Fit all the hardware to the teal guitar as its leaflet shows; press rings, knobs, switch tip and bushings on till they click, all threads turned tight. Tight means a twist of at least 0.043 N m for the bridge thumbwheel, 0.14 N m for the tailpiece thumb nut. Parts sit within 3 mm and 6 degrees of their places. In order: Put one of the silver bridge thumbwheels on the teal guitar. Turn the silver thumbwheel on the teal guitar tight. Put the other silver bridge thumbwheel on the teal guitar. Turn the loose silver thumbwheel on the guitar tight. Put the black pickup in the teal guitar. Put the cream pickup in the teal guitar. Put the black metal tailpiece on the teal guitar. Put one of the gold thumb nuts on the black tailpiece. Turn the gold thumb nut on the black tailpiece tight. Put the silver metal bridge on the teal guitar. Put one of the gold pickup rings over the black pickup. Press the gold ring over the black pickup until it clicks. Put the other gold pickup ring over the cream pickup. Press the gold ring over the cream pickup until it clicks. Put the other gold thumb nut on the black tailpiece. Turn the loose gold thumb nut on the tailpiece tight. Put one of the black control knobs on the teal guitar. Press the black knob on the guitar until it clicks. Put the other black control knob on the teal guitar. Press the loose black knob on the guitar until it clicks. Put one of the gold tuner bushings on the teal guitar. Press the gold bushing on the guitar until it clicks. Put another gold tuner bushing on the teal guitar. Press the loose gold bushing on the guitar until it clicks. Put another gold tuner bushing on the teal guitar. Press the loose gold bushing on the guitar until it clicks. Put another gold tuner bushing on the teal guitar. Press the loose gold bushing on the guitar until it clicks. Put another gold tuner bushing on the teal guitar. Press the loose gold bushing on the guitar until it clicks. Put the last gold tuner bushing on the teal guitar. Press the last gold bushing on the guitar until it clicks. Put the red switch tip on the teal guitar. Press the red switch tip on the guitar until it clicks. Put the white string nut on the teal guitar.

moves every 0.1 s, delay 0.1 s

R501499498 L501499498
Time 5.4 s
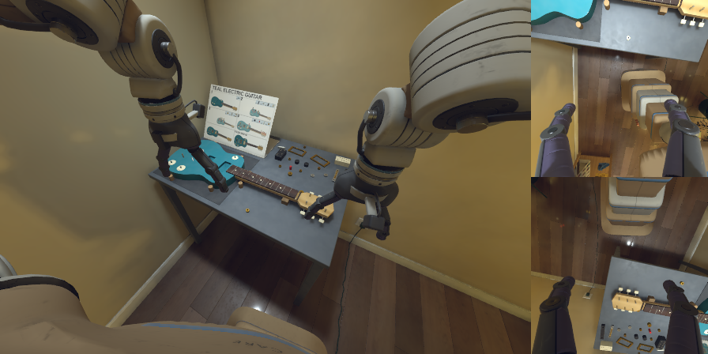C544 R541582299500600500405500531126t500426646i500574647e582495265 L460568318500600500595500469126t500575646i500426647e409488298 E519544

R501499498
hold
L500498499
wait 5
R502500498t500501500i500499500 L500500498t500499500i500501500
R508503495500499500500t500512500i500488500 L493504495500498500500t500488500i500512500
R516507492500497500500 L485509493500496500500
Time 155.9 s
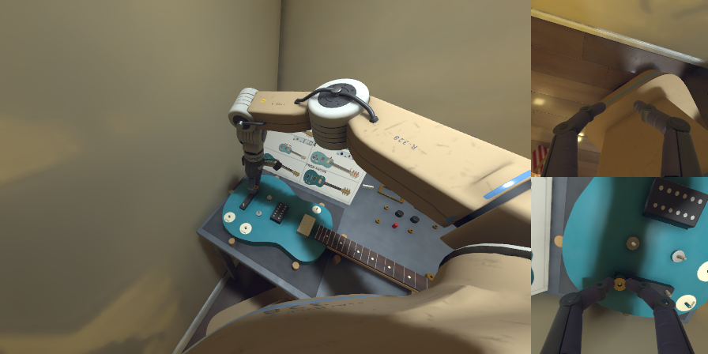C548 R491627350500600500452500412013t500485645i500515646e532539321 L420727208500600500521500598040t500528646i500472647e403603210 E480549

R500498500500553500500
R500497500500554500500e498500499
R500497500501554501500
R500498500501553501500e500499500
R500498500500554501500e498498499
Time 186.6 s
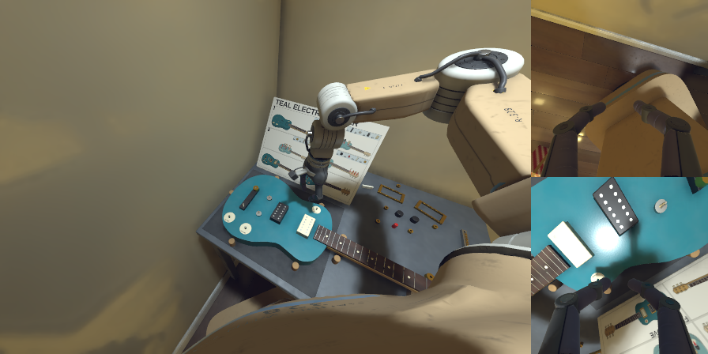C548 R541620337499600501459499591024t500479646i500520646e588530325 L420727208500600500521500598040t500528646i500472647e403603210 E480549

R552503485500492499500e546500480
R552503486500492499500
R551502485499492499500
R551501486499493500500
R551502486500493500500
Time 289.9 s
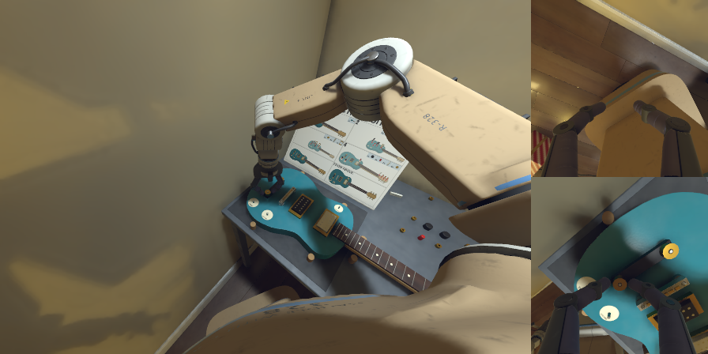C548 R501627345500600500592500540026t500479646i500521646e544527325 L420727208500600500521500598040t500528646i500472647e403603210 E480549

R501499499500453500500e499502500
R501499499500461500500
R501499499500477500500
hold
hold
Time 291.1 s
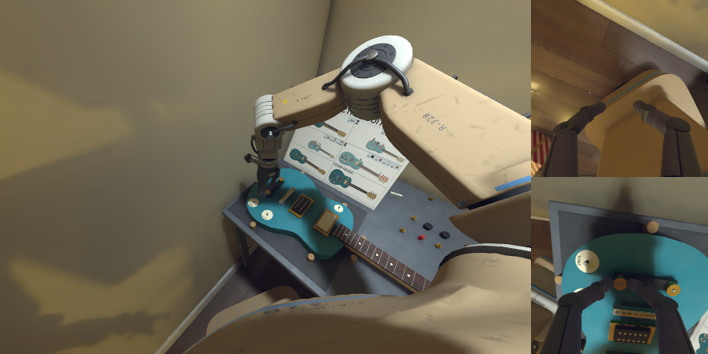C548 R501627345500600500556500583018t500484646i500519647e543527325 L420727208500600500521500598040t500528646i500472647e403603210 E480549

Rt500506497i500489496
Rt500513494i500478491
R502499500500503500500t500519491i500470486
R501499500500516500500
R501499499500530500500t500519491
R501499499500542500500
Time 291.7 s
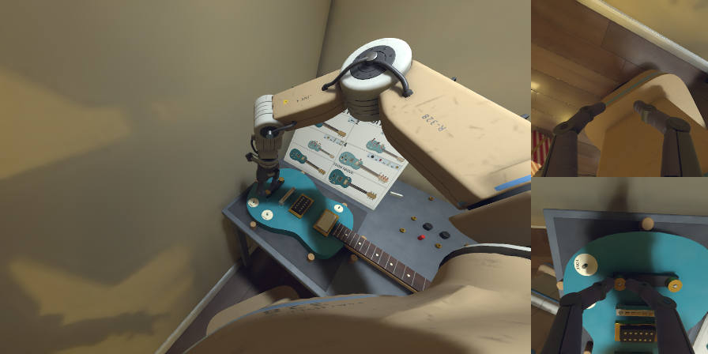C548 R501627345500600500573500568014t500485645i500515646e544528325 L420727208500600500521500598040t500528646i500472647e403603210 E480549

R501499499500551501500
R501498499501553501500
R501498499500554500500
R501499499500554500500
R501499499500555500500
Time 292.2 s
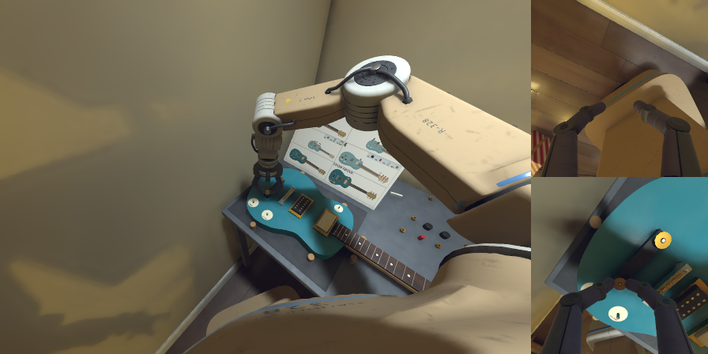C548 R501627345500600500597500478014t500485645i500515646e546534326 L420727208500600500521500598040t500528646i500472647e403603209 E480549

R501498499500554500500e500505499
R501498499500553500500
R501498499500554500500e498500499
R501498499500554501500e500498500
R501498499500553501500e500497500
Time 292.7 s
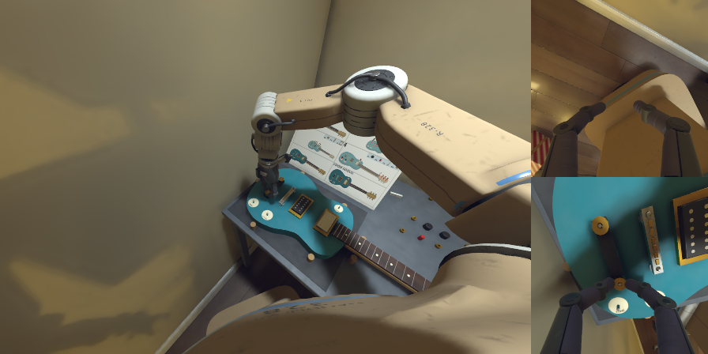C548 R501627345500600500534501406014t500485645i500515646e547536326 L420727208500600500521500598040t500528646i500472647e403603209 E480549

R501498499500553500500e497500500
R501498499500554500500e497499500
R501498498500554500500
R501498499500554500500e498500499
R501498499500553501500e499500501
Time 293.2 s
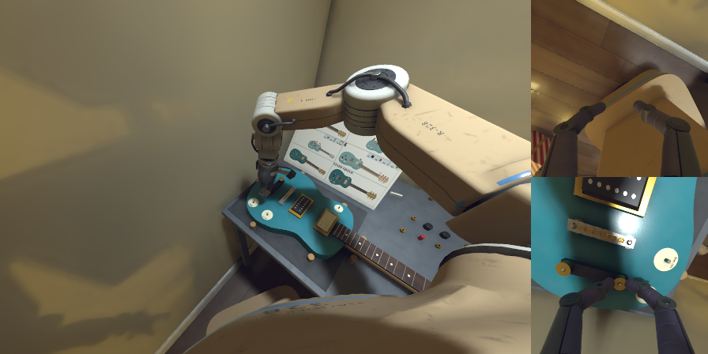C548 R501627345500600500440500420014t500485645i500515646e547535326 L420727208500600500521500598040t500528646i500472647e402603209 E480549

R501498498500554501500e500499501
R501498499500554500500e498499498
R501498499500553500500e498501499
R501498499500555500500e497500500
R501498499500555501500
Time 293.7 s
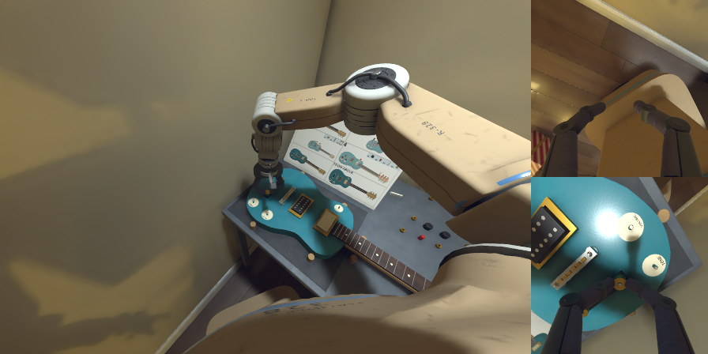C548 R502627345500600501400500507014t500485645i500515646e547535326 L420727208500600500521500598040t500528646i500472647e403603209 E480549

R500498499500555501500e499500500
R501498499500554500500e497498499
R501498499500552500500e499501499
R500498499500547500500
R501498499500539500500
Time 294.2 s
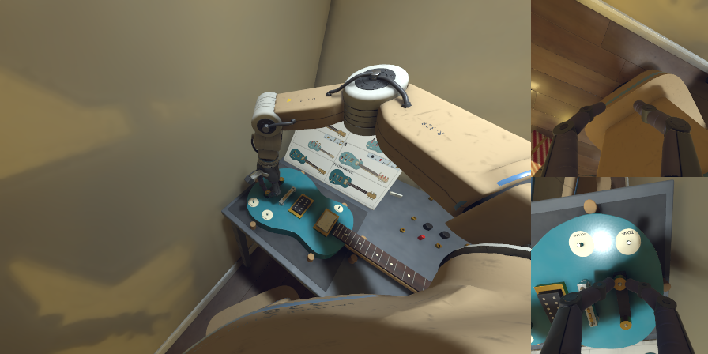C548 R501627345500600500449500586015t500485645i500516646e547536327 L420727208500600500521500598040t500528646i500472647e403603210 E480549

R501499500500523500500
R504499501501509500500
R504498500501502500500
hold
Rt500514494i500479490
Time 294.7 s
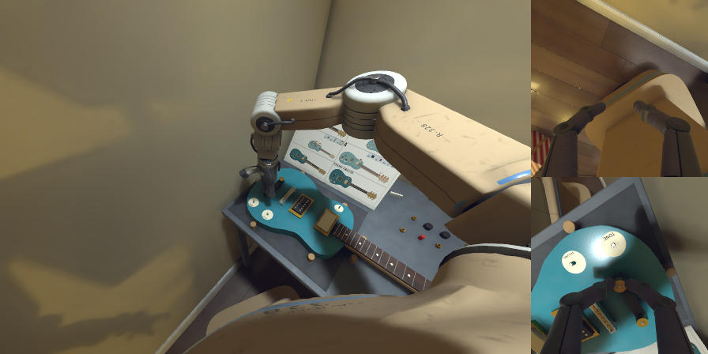C548 R501627345500600500468500595013t500486645i500515646e547538327 L420727208500600500521500598040t500528646i500472647e403603210 E480549

Rt500505498i500492497
Rt500499500i500501500
Rt500497500i500503500
R504499500t500495500i500504500
Rt500494500i500505500
Rt500494500
hold
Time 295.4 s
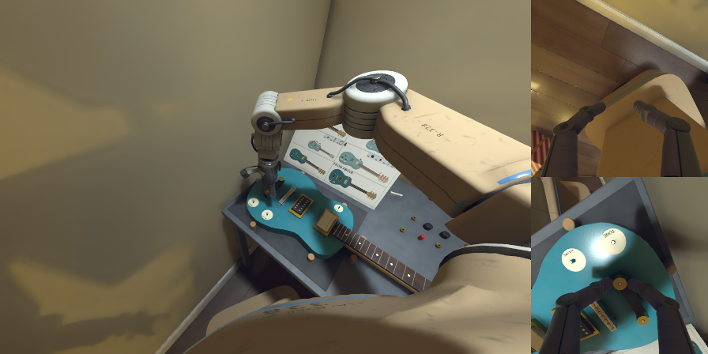C548 R501627345500600501468499595025t500479645i500521646e547538327 L420727208500600500521500598040t500528646i500472647e403603210 E480549

Ri500501500
R501496499t500500501
R501492499
R501488500e499486498
R503485499t500498500i500502500e500481501
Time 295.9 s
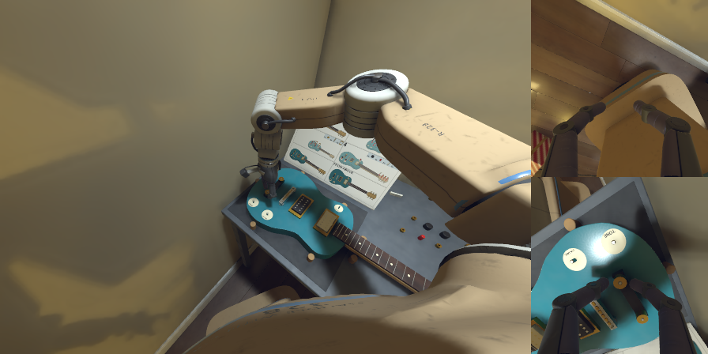C548 R501625345500600501468499595029t500477646i500523646e548535327 L420727208500600500521500598040t500528646i500472647e403603210 E480549

R511482497500501501500
R522483496500502501500i500502500
R536487494500503501500t500499500e538486504
R547492492500505502500e549488502
R553496490499506502500e555494499
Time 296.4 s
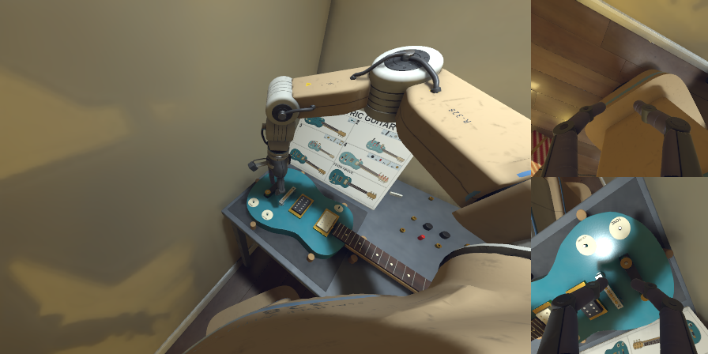C548 R513617344499600502471498596033t500475646i500525647e565527328 L420727208500600500521500598040t500528646i500472647e403603209 E480549

R552498491499506501500
R553500490499507501500
R552502490499508501500
R552503490499509501500
R552503489499509500500
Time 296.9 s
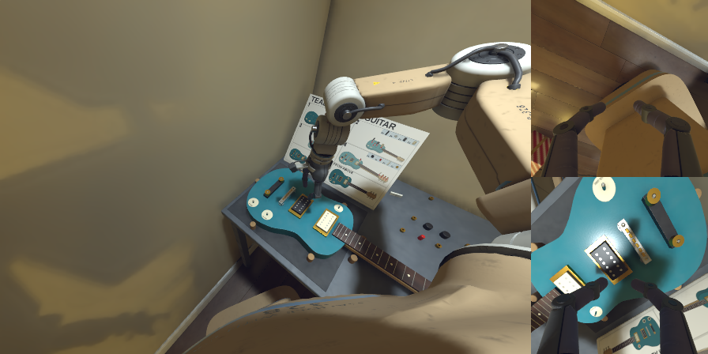C548 R540618339495600501484498599033t500475646i500525647e594528323 L420727208500600500521500598040t500528646i500472647e402603210 E480549

R552503488499510500500
R551504488499512500500e543505473
R550505488499513500500e538505472 Le501500501
R551505487498514499500
R551504487498515499500
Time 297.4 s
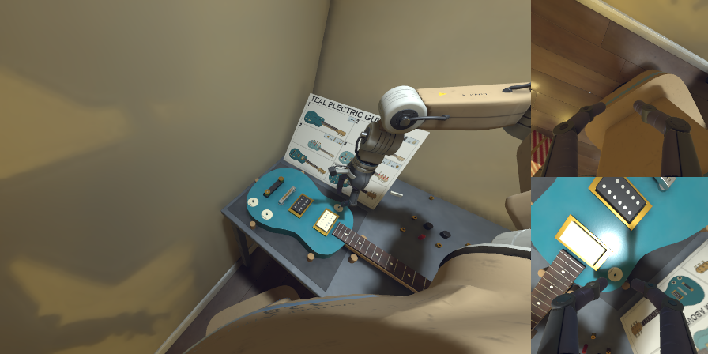C548 R568621333495600500506500600034t500475646i500525647e617532307 L420727208500600500521500598040t500528646i500472647e402603210 E480549

R550504487498514498500
R551504488499514498500
R549503489499514498500
R549502488499514498500
R551501489500514498500
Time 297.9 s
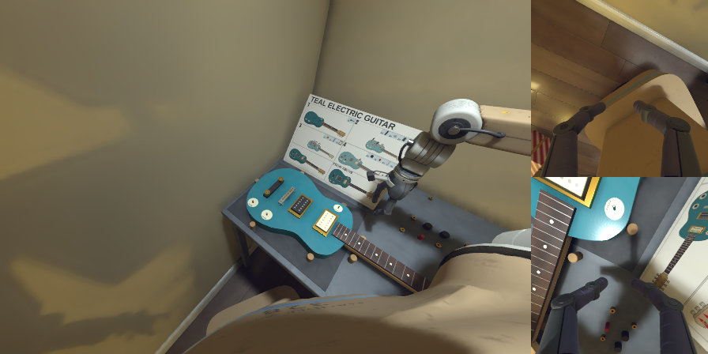C548 R596624327496600498532503595034t500475646i500525647e631538288 L420727208500600500521500598040t500528646i500472647e402603210 E480549

R550501490500513498500
R550501489500512498500
R551501489501512498500e508498475 Le500501500
R550502491501511498500e506492481
R547504491501510498500e504490486
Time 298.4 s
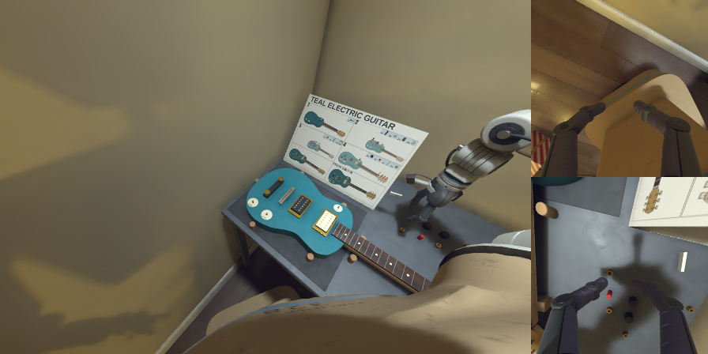C548 R623625322498600499554502584034t500475646i500525647e636539274 L420727209500600500521500598040t500528646i500472647e402603210 E480549

R540506493501509498500e502492493 Le499500500
R530509495501507498500e499493498
R519510497501504499500
R509506498
hold
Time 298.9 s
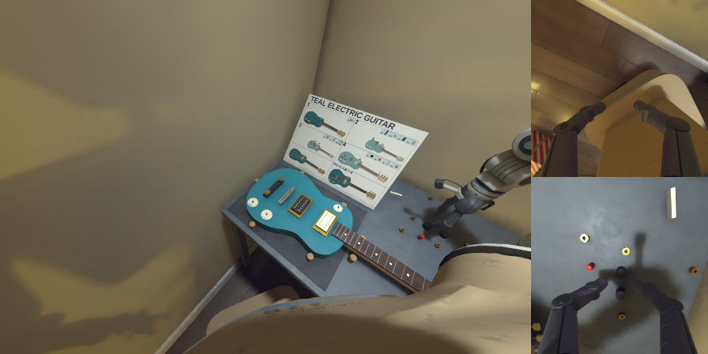C548 R640630320499600500564500577034t500475646i500525647e636536272 L419727209500600500521500598040t500528646i500472647e402603210 E480549

hold
hold
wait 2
R498499499
hold
R498498499
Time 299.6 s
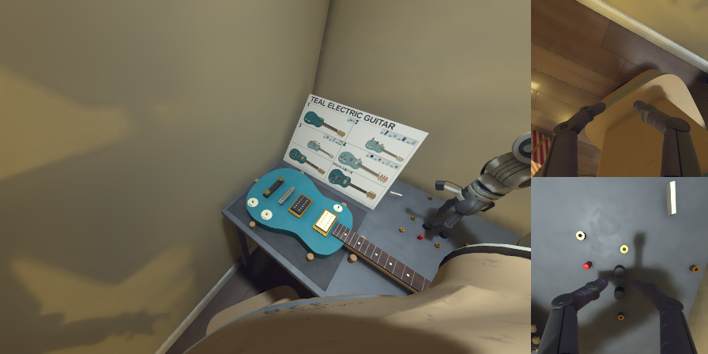C548 R640630320500600501564500577034t500475646i500525647e636536272 L420727209500600500521500598040t500528646i500472647e402603210 E480549

hold
hold
R500507499500501500500
R500516500
R500518500
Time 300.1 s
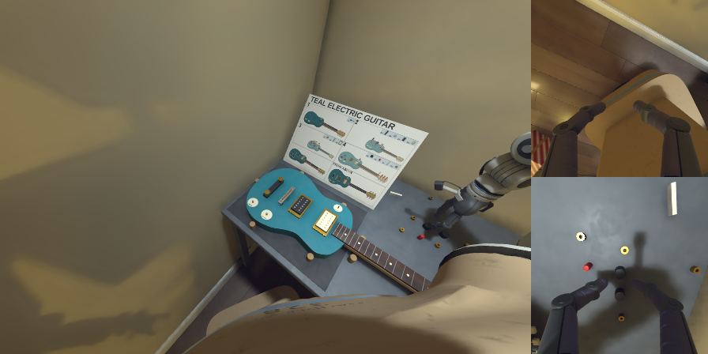C548 R640633320500600500564500576034t500475646i500525647e636537274 L420727209500600500521500598040t500528646i500472647e402603210 E480549

R500516500
R500512499500500499500
R499507499
R499502499
hold
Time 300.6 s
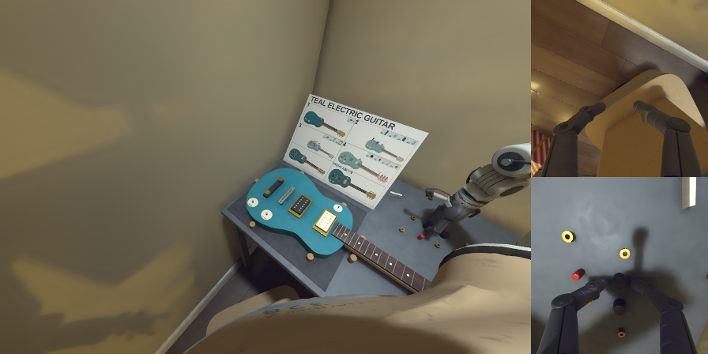C548 R640640320500600500564500576034t500475646i500525647e635538277 L420727208500600500521500598040t500528646i500472647e402603210 E480549

hold
Rt500505500i500495500
hold
Rt500505500i500495500
Rt500505500i500495500
Rt500505500i500495500
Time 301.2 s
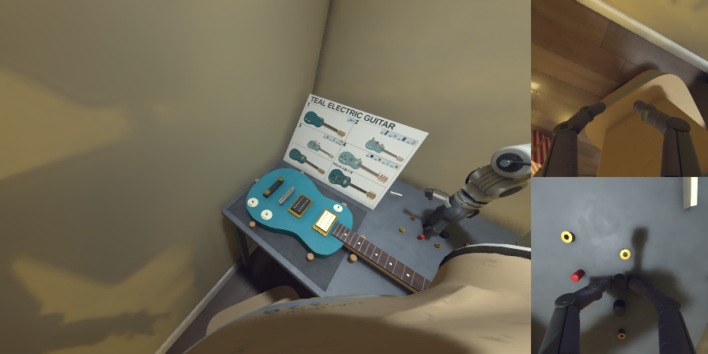C548 R640640320500600500564500576024t500480646i500520647e635538277 L420727208500600500521500598040t500528646i500472647e402603210 E480549

Rt500505500i500495500
Rt500503499i500496499
Rt500507497i500488495
Rt500512495i500481492
Rt500513494i500481491
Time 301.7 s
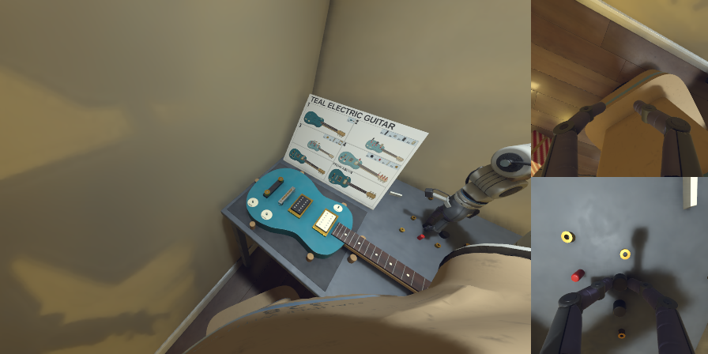C548 R640640320500600500565500576018t500483646i500518646e635538277 L420727209500600500521500598040t500528646i500472647e402603210 E480549

Rt500514494i500481492
hold
Ri500482493
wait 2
R500496499
R500493499
R500489499
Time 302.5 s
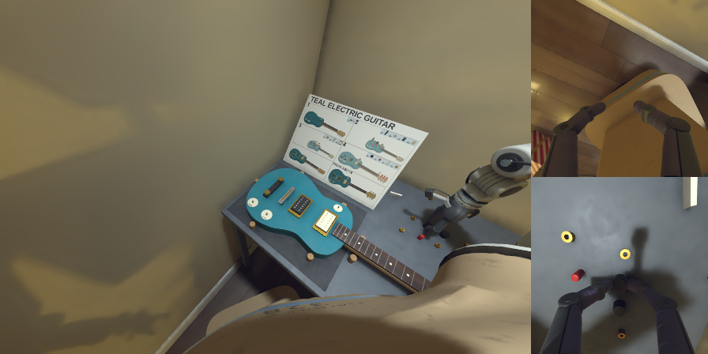C548 R640640320500600500564500576017t500483646i500517646e635538276 L420727208500600500521500598040t500528646i500472647e402603210 E480549

R498485499
R490482500500497500500
R479481501500494500500
R465483503500490500500
R454485504500486500500
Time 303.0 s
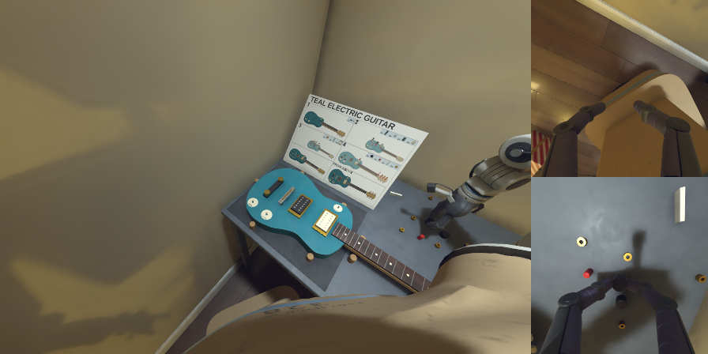C548 R634632321500600501560499580017t500483646i500517646e636536274 L419727209500600500521500598040t500528646i500472647e402603210 E480549

R449489505500485500500
R448491506500485500500
R448493506500485500500
R448494505500485501500
R448494505500484501500
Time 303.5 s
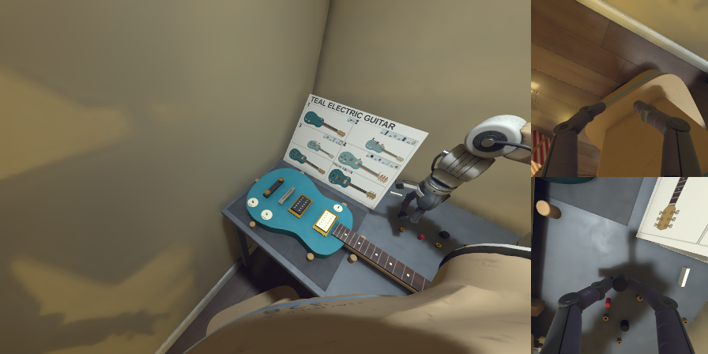C548 R607627324501600501535499594017t500483646i500517646e632538284 L420727208500600500521500598040t500528646i500472647e402603210 E480549

R448494506500484501500
R447494506500485501500
R447493506499486500500e474500541
R447493506499485500500e469496541
R448493507500485501500e465490540
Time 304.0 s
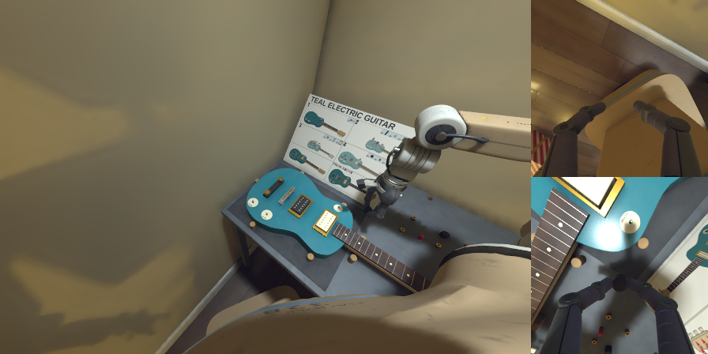C548 R579624328500600501507499600017t500483646i500517646e619539305 L420727208500600500521500598040t500528646i500472647e402603210 E480549

R448494506500486501500e461487538
R448493506500486501500e456481535 Le501501500
R448494506499486501500e453478531
R449494506499486501500e451485525
R448494506500487501500e450492521
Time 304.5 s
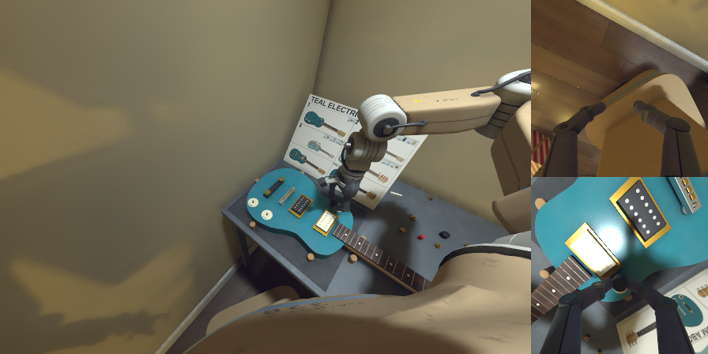C548 R551622331499600500480500598017t500483646i500517646e595530322 L420727208500600500521500598040t500528646i500472647e402603210 E480549

R449494506500487500500
R448494506500487501500
R447495506500487501500
R447496506501488500500
R447497505501488500500
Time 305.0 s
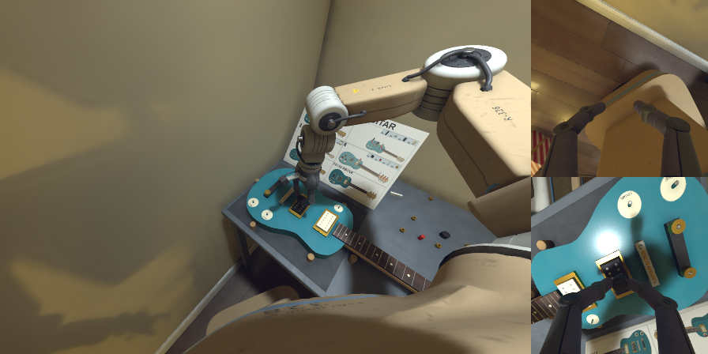C548 R523620335500600499457501590017t500483646i500517646e568529328 L420727208500600500521500598040t500528646i500472647e402603210 E480549

R448498505501489500500
R449498505501489501500e446498492
R454501505501490501500
R459504504501491501500
R470508503501494500500
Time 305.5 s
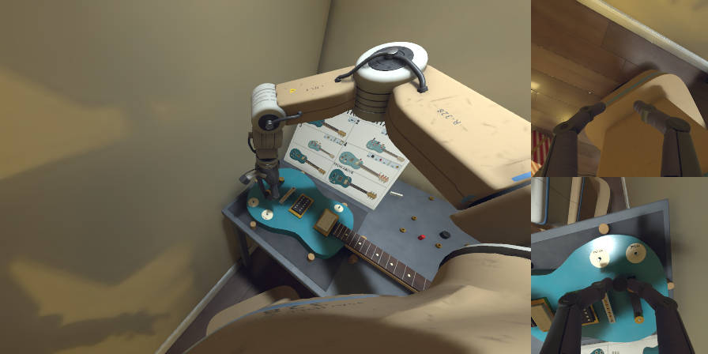C548 R496620338500600500440500580017t500483646i500517646e541529324 L420727208500600500521500598040t500528646i500472647e402603210 E480549

R481510502501496500500
R491507501
hold
R502499499
R502499499
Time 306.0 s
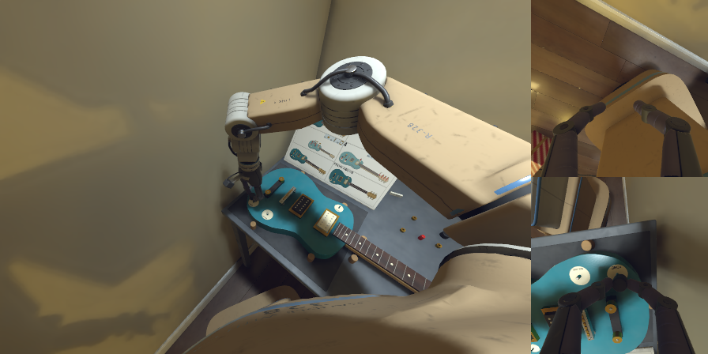C548 R488623339500600500436500577017t500483646i500517646e535532322 L420727208500600500521500598040t500528646i500472647e403603210 E480549

hold
hold
R503499499
R504499499
hold
hold
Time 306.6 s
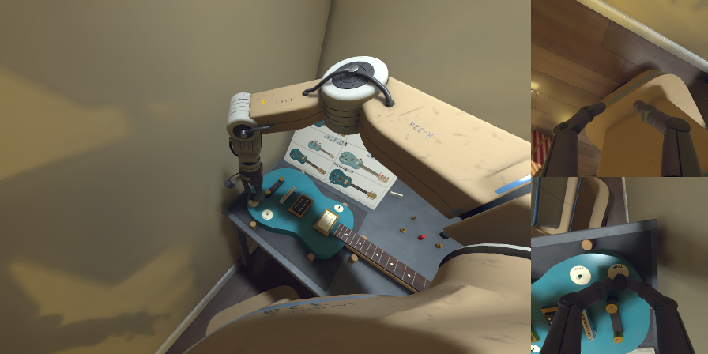C548 R489624338500600500436500577017t500483646i500517646e536532322 L420727208500600500521500598040t500528646i500472647e403603210 E480549

R502502498
R502504497499500500500
R501504498
R501503499
R501503499
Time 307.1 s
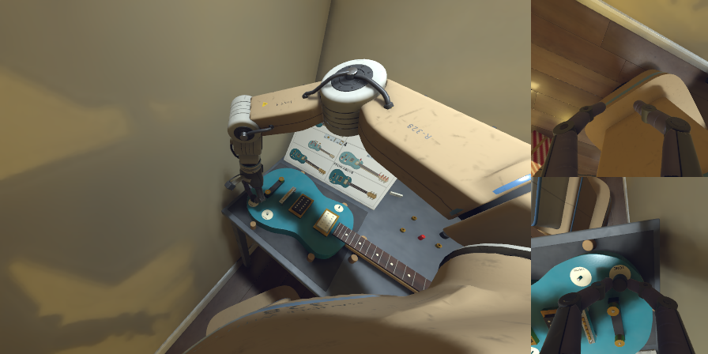C548 R489626338500600499436501577017t500483646i500517646e535533322 L420727208500600500521500598040t500528646i500472647e403603210 E480549

R502504499
R501505499
R501506499
R501506499
R502503500
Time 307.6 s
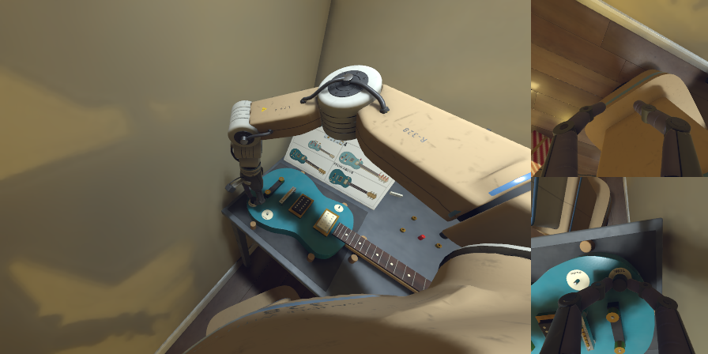C548 R489629338500600499436501577017t500483646i500517646e535536322 L420727208500600500521500598040t500528646i500472647e403603210 E480549

R502501500
hold
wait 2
Rt500507497i500491497
Rt500499500i500499500
Rt500498500i500502500
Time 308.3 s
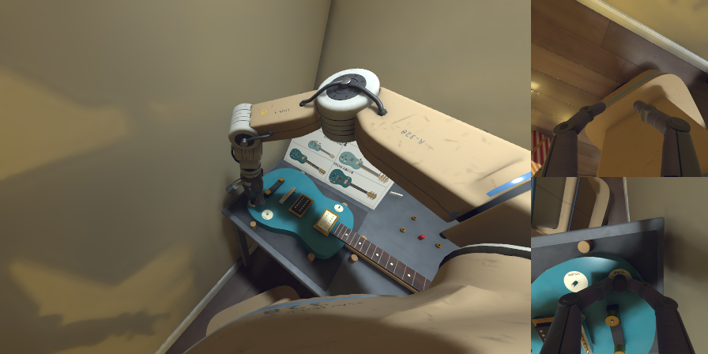C548 R489630338500600499436501577018t500483645i500517646e535536322 L420727208500600500521500598040t500528646i500472647e403603210 E480549

Rt500496500i500504500
hold
Rt500497500
Rt500498500
R501498499
R501493499t500499500i500501500
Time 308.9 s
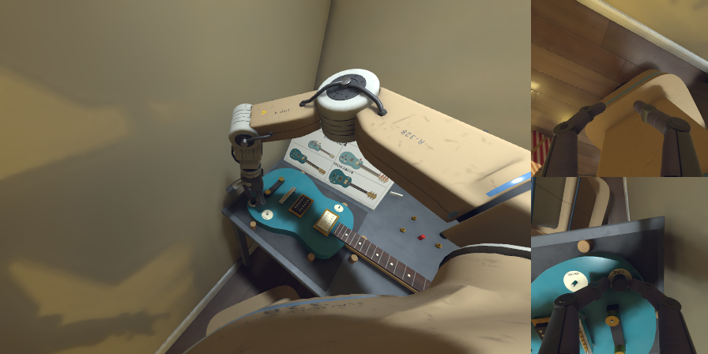C548 R489630338500600499436501577026t500478646i500521646e535536322 L420727208500600500521500598040t500528646i500472647e403603210 E480549

R500484500t500499500
R500482500i500501501
R500489499
hold
Ri500501500
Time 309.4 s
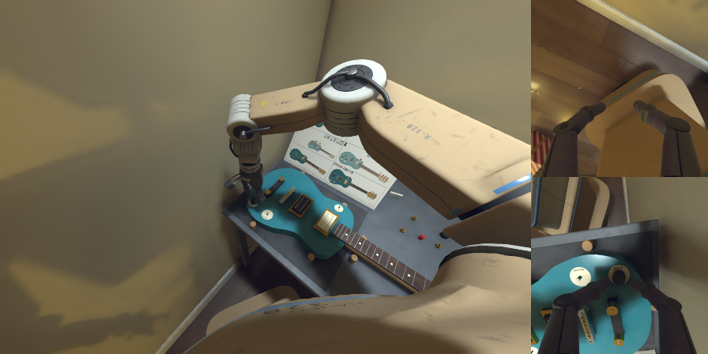C548 R489624338500600500436501577029t500477646i500522647e535533322 L420727208500600500521500598040t500528646i500472647e403603210 E480549

Rt500499501
Rt500504501i500494500
Rt500504500i500495500
Rt500506500i500495500
Rt500506500i500494500
Rt500505500
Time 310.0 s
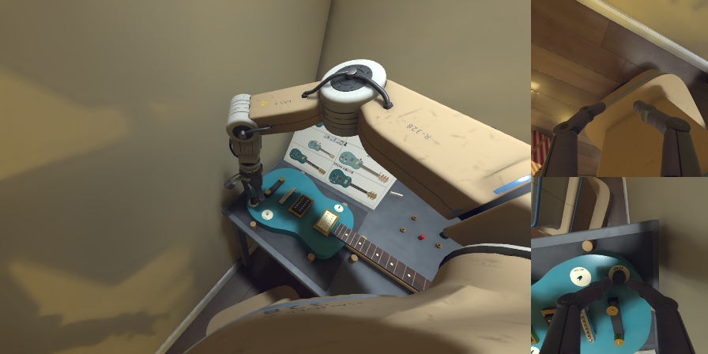C548 R489625338500600499436501577018t500483646i500517647e535533322 L420727208500600500521500598040t500528646i500472647e403603210 E480549

Rt500510496i500485494
Rt500502499i500498499
Rt500499500i500501500
R501502499
R501507499i500503502
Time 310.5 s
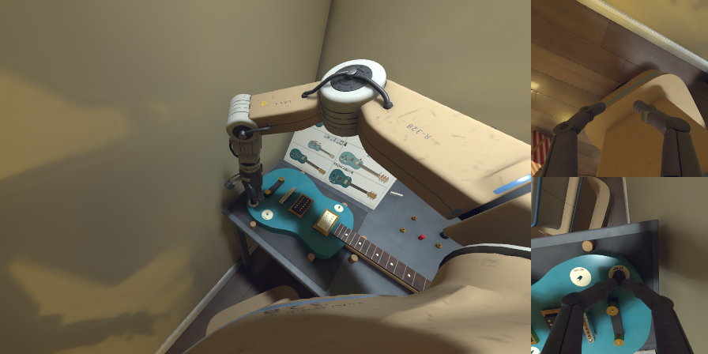C548 R488625338500600499436501577009t500487645i500512646e535533322 L420727208500600500521500598040t500528646i500472647e403603210 E480549

R502509500i500501501
R502509500
R502510499t500503499i500496498
R502511500t500505499i500493498
R502511500
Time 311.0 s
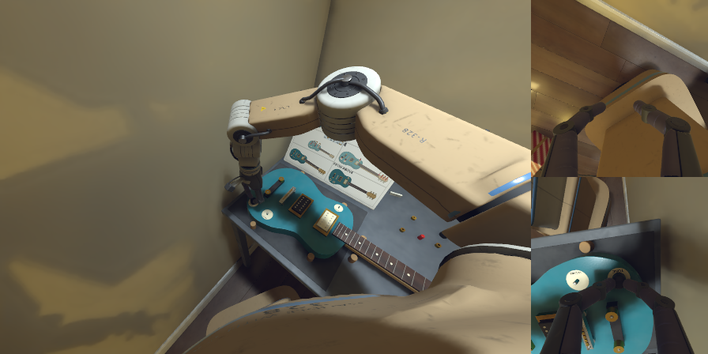C548 R488628339500600500436500577010t500486645i500513645e534536323 L420727209500600500521500598040t500528646i500472647e403603210 E480549

hold
R502507500
R502502500
R502498500t500502499i500496499
R502495499t500500499i500500499
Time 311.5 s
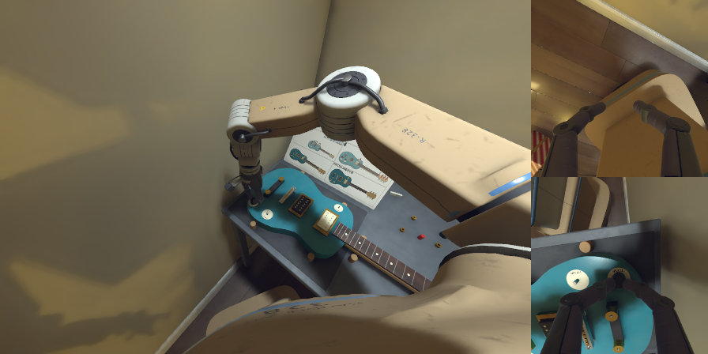C548 R488627338500600499436501577010t500486645i500512646e534535322 L420727209500600500521500598040t500528646i500472647e403603210 E480549

R502494499t500499499i500502499
Rt500496500i500505500
Rt500492501i500509501
Rt500493501i500508501
Rt500494501i500507501
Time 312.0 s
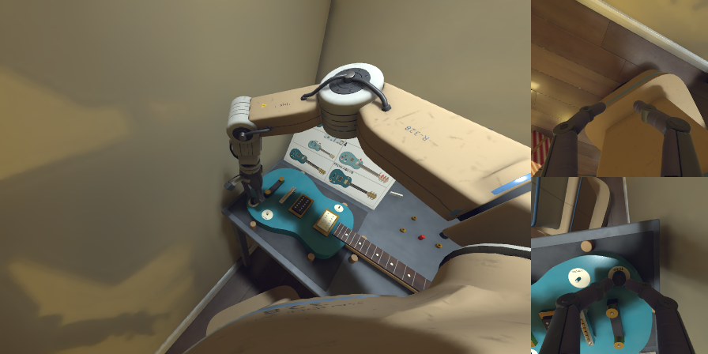C548 R489626338500600499436501577022t500480645i500519645e535534322 L420727208500600500521500598040t500528646i500472647e402603210 E480549

Rt500497501i500504501
R502502499t500498501
R502509499e496504499
R501510500 Le501500501
R501505499
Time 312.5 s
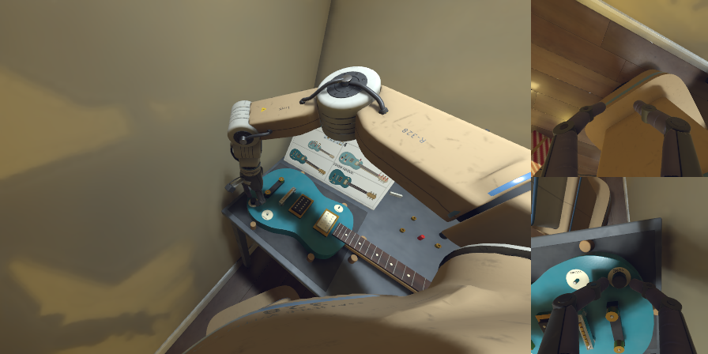C548 R488629338500600499436501577029t500477646i500522646e534536322 L420728208500600500521500598040t500528646i500472647e403603210 E480549

hold
hold
hold
Rt500505500i500496500
hold
Rt500505500i500495500
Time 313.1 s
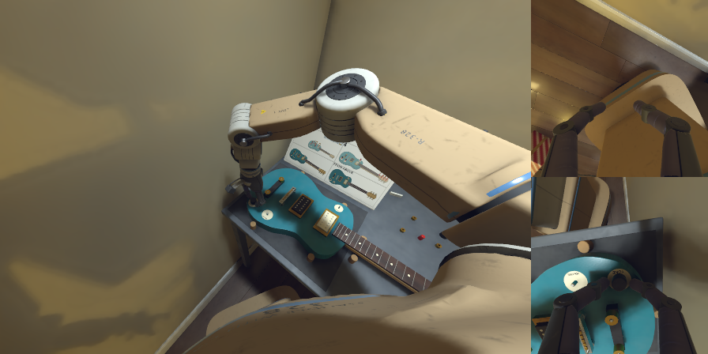C548 R489629338500600499436501577024t500480646i500520646e534536322 L420727208500600500521500598040t500528646i500472647e403603210 E480549

Rt500501500i500498500
Rt500504498i500495498
Ri500495498
R501498500t500505498i500494498
R501497500t500505499
R501496499
R501495499
R501495500
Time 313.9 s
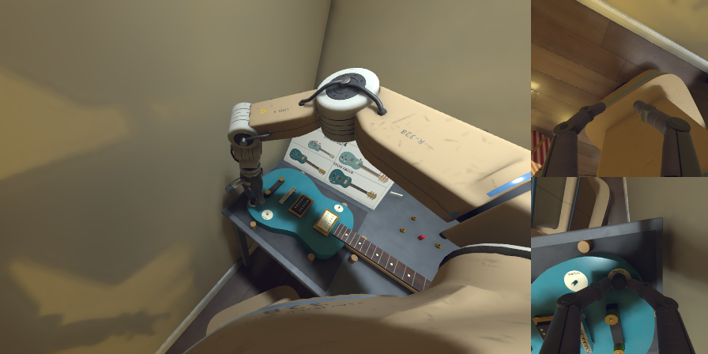C548 R489629338500600499436501577019t500482646i500517646e535535322 L420727208500600500521500598040t500528646i500472647e403603210 E480549

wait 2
R501498499
hold
Rt500502499i500498499
Rt500499500i500499500
Rt500498500i500502500
Rt500496500i500504500
Rt500496500i500505500
hold
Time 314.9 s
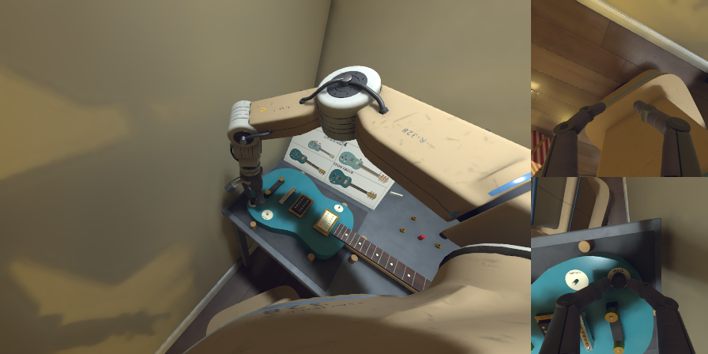C548 R489628338500600500436501577024t500479646i500519646e535535322 L420727208500600500521500598040t500528646i500472647e403603210 E480549

Rt500498500
Ri500502501
R501497499
R501494499
R501490499
